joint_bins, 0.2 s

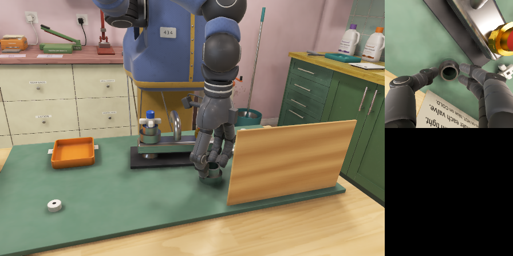R joints 116 18 -127 93 -60 25 32, 820 -59 57, -3 3 -100, -67 74 4, 45, tips 0 -34 176, 15 33 178, -15 33 178. Torso joints 621. Base. Camera 1365 -271 410, -88 26 -41, 25 97 6

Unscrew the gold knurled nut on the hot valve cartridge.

131 128 129 129 126 130 128 83 128 125 128 128 130 128 128 130 128 128 128 128 128
